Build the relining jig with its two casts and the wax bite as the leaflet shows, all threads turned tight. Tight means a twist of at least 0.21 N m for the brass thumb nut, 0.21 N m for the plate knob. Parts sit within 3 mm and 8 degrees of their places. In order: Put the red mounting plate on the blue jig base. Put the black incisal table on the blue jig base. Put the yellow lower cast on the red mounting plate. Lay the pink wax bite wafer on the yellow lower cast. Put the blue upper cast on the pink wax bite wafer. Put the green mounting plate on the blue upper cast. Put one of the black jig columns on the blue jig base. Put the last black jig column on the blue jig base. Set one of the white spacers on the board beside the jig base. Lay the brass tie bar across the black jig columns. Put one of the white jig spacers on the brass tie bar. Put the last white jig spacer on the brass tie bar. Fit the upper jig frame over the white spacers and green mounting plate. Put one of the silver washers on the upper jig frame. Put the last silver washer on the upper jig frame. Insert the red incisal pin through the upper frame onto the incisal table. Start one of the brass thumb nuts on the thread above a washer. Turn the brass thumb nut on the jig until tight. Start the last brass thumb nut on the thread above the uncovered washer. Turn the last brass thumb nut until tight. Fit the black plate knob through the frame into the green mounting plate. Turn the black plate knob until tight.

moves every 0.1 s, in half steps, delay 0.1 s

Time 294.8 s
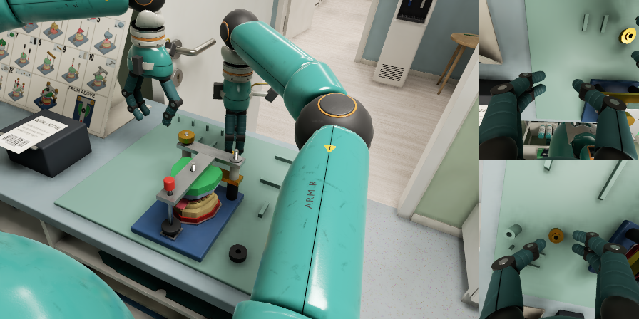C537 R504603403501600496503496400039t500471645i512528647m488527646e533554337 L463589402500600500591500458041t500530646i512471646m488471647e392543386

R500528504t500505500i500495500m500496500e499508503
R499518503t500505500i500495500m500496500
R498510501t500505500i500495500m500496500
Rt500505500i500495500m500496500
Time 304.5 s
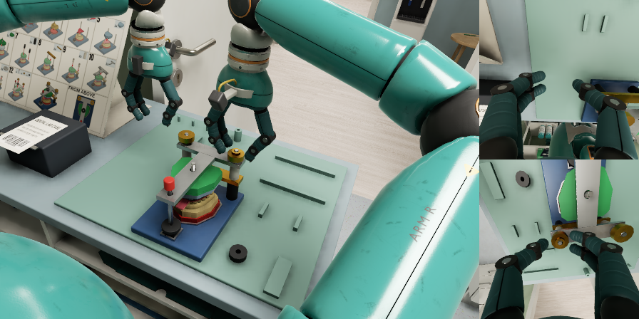C537 R505582367497600500409497541032t500475646i512524647m488524646e559540316 L463590403500600500591500458041t500530646i512471646m488471647e392543386

R501500502498396501500
R498500501498396501500e494514513
R498502501500396500500e493496505
R498500501500394500500e493492503
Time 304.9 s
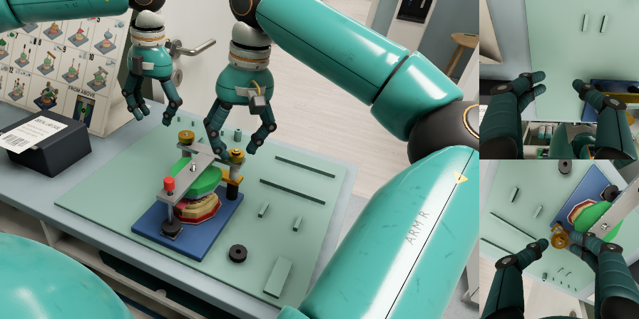C537 R505582367497600498406496466032t500475646i512524647m488524646e559544319 L463589403500600500591500458041t500530646i512471646m488471647e392543386

R500500500500394500500e494490500
R499500503500396500500e494490500
R499500503500396500500e494490500
R498500501498396501500e494496502
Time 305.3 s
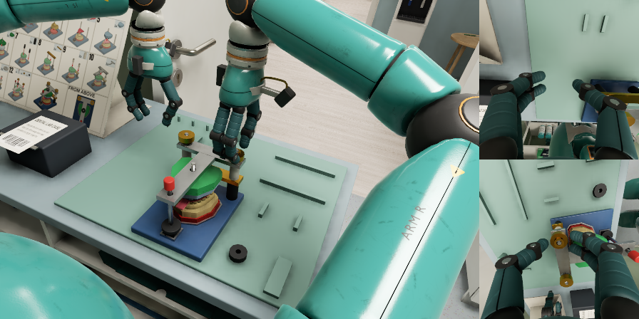C537 R505582368499600497457497410032t500475646i512524647m488524646e557542319 L463589403500600500591500458041t500530646i512471646m488471647e392543386

R497500499498396501500
R499500498500406500500e499510507
R500500500500420500500
R500500500500452500500
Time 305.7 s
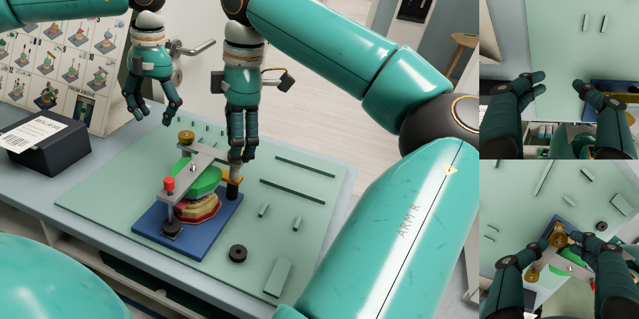C537 R505582368501600496529496404032t500475646i512524647m488524646e556543320 L463589403500600500591500458041t500530646i512471646m488471647e392543386

hold
R500500500500498500500
hold
R500500500500504500500t500504500i500495500m500497501
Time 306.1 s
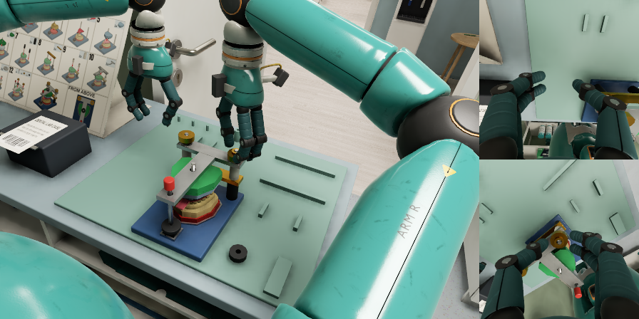C537 R505582368502600497549496413032t500475646i512524647m488524646e556544321 L463590403500600500591500458041t500530646i512471646m488471647e391543386

R503500501500526500500t500505500i500494500m500496501
R503500503500546500500t500505500i500494500m500495500
R503500503500536500500t500505500i500494500m500494500e498490496
R501500502500518500500t500501500i500499500m500499500
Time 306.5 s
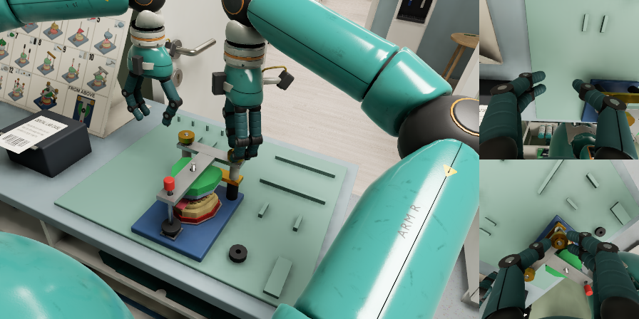C537 R505582368501600496530496405022t500480646i512518647m488520647e557544320 L463590402500600500591500458041t500530646i512471646m488471647e391543386

R500498500500514500500t500509497i500493497m500493498
R500500500500524500500t500503500i500498500m500497500
R502500499502556499500t500508497i500493498m500493498
R502502499502590499500t500512495i500489496m500489496e504484488
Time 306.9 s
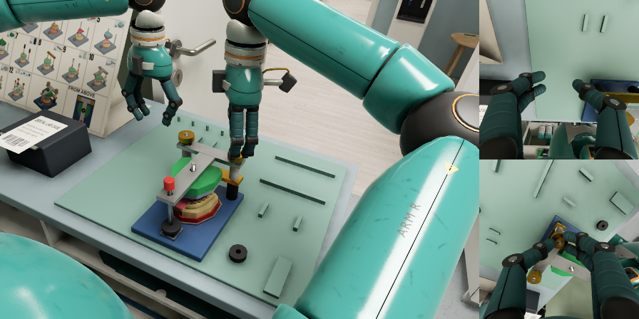C537 R505582368500600496513496401012t500486644i512514646m488516647e556543320 L463589402500600500591500458041t500530646i512471646m488471647e392543386

R502502499502606499500t500513494i500488495m500488495
R500500500500608500500t500508497i500492497m500491497e501478487
R500500500500608500500t500505497i500494497m500493497
R501502502502608499500t500504498i500495498m500494498
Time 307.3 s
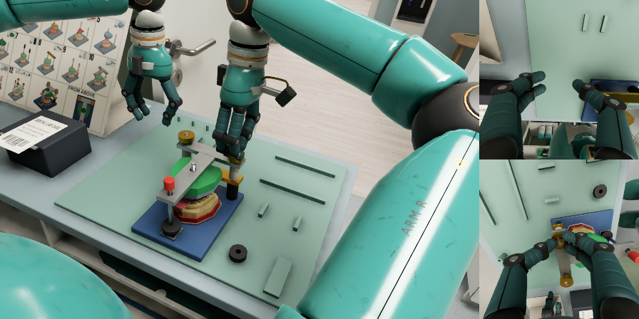C537 R505582368498600496441496420009t500488644i512513646m488515646e557539317 L463589402500600500591500458041t500530646i512471646m488471647e392543386

R500502500502608499500t500502499i500496498m500496498e502480484
R500500500502608499500m500495498
R501500502502608499500t500503499e498478486
R503500501502608499500t500505498i500495498m500494498
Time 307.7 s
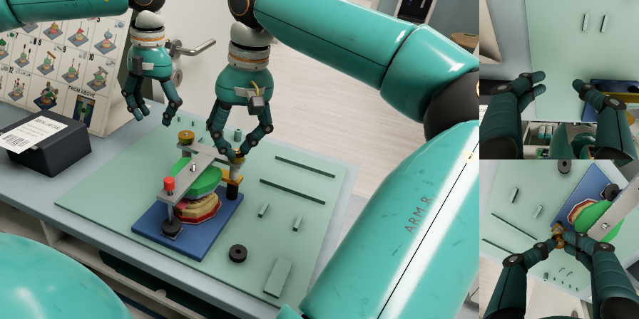C537 R505582367497600499401497487010t500487643i512513646m488515646e557535314 L463590402500600500591500458041t500530646i512471646m488471647e391543386

R502500499502608499500i500494498e494474485
R502502499502608499500t500506498m500493498
R502502499500610500500e490474487
R503502501500608500500t500505498
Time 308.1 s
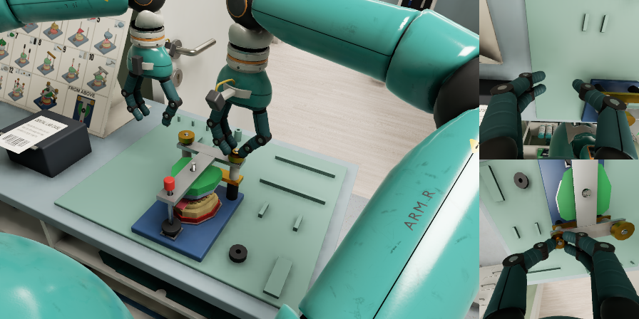C537 R505582367498600501421498562010t500487643i512513646m488515646e556530311 L463589402500600500591500458041t500530646i512471646m488471647e392543386

R503502501502608499500m500494498
R502502499501608497500t500504498i500495498e485472489
R502502499499608498500m500495498e487480494
R502502499500610500500t500503499
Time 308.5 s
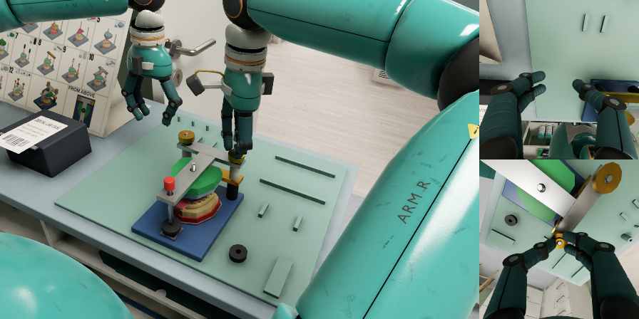C537 R505582367500600502489498599010t500487643i512513646m488515646e554525309 L463589403500600500591500458041t500530646i512471646m488471647e391543386

R502502499502608499500e496498502
R501502497501608497500t500504499
R501502497499608498500e496502506
R501502497500610500500
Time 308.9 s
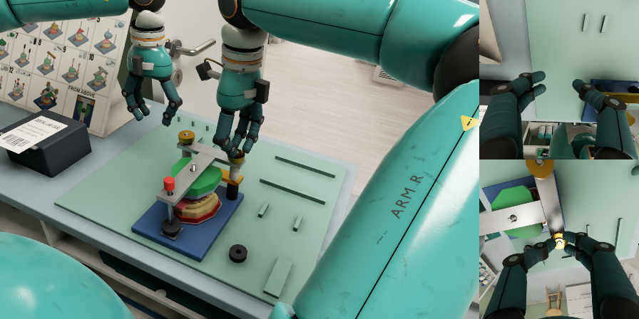C537 R505582367502600502564497577010t500487644i512513646m488515646e552523309 L463590403500600500591500458041t500530646i512471646m488471647e392543386

R501502497500608500500e498504505
R501502497499608498500
R501502497499608498500
R501502497501608497500
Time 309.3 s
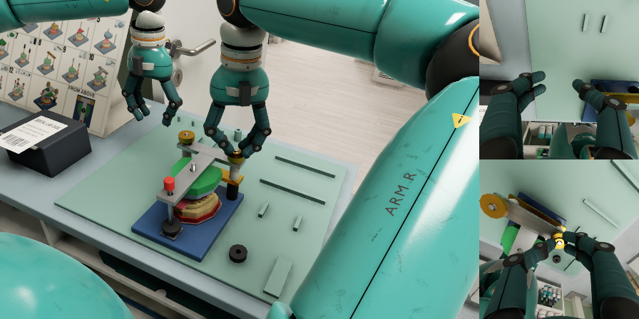C537 R505582368503600499600497508010t500487644i512513646m488515646e551523310 L463590403500600500591500458041t500530646i512471646m488471647e392543386

R500502496502596499500t500503499i500496499m500496499
R500502496500582500500
R500502496498550501500
Rt500502499i500497499m500497499
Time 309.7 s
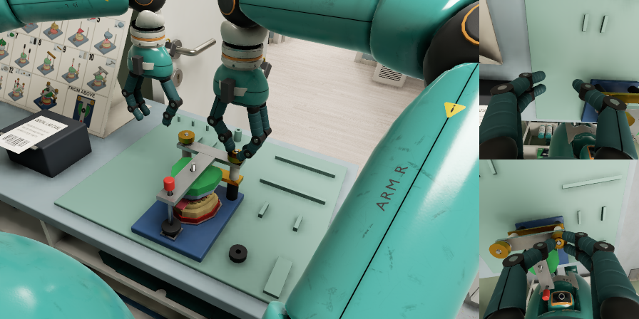C537 R505582367502600498583497445010t500486644i512513646m488514646e548520309 L463590403500600500591500458041t500530646i512471646m488471647e392543386

R498502496499502498500i500498499m500498499
Rt500501499
hold
Rm500499499
Rt500501500i500499500m500499500
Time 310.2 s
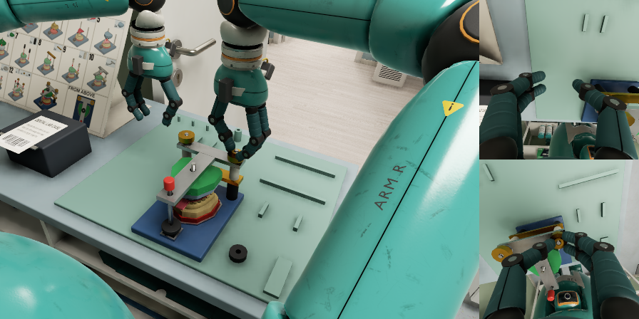C537 R505582367503600498581497442010t500486644i512512646m488514646e548519309 L463590403500600500591500458041t500530646i512471646m488471647e392543386

R499500498t500499500i500501500m500501500
R499498498t500498500i500503500m500503500
Rt500497500i500504500m500504500
Rt500496500i500505500m500505500
R500500500500496500500t500489501i500512500m500511500
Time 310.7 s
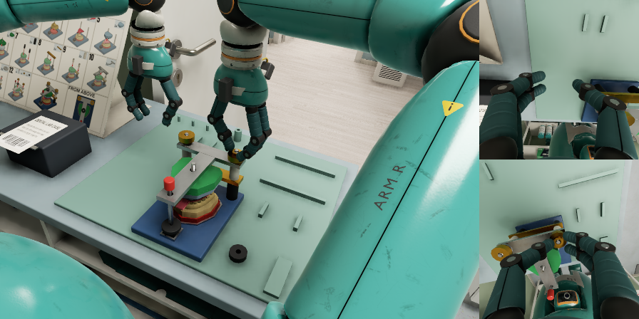C537 R505582367503600498582496442015t500484644i512515646m488516646e548519309 L463589402500600500591500458041t500530646i512471646m488471647e391543386

R500500500500480500500i500511501m500510501
R500500500499460503500t500492501i500509501
R500500500499432503500t500496501e512512502
R500500500499410503500
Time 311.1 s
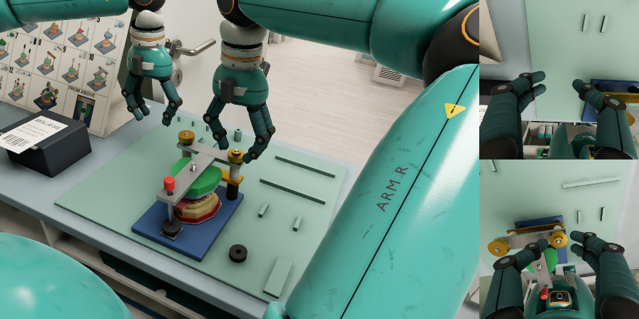C537 R505582367503600498589497455035t500473645i512526646m488526647e549520309 L463589402500600500591500458041t500530646i512471646m488471647e391543386

R500500500501398502500
R501500502501394502500t500499500e517522506
R500500500500392500500
R500500500500392500500
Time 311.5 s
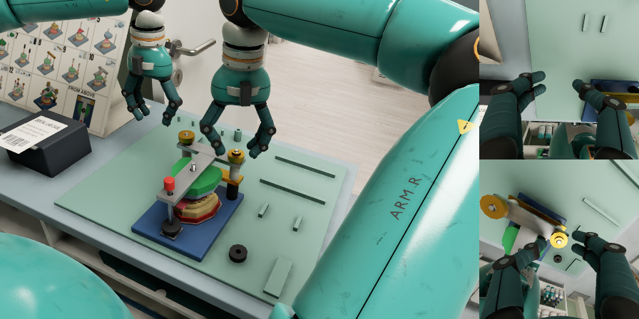C537 R505582367502600500597498525039t500471645i512527647m488527647e552525310 L463589402500600500591500458041t500530646i512471646m488471647e392543386

R501500502500394500500e517522504
R500500500502400499500
R500500500502420499500
R500502500500444500500
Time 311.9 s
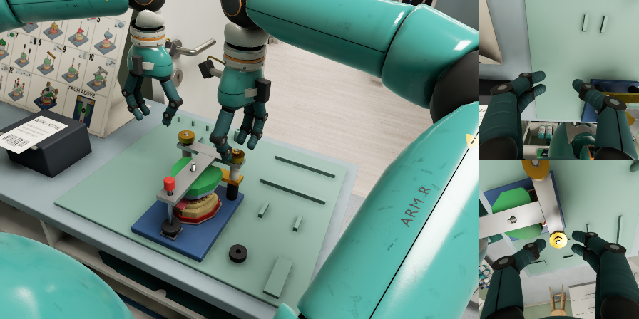C537 R505582367501600502552498586039t500471645i512528647m488527647e555529312 L463589403500600500591500458041t500530646i512471646m488471647e391543386

R500508500500472500500
R500512500
R500512500
R500510500
